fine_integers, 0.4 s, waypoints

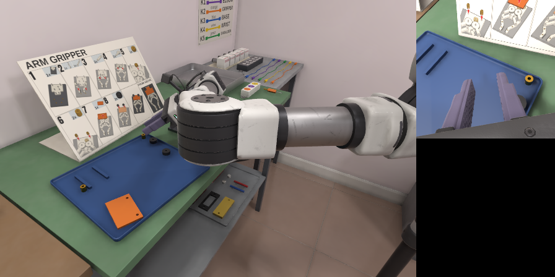R 853 25 84, 66 48 -58, 59 -81 0, 29. Base. Camera 362 499 467, 43 -73 -53, -85 -53 4
85255,2520,8417,-24402,-7897,-12530,2887,0,0,0

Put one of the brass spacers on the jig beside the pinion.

85692,15123,7872,-20776,-12714,-10603,2887,-8,3,0
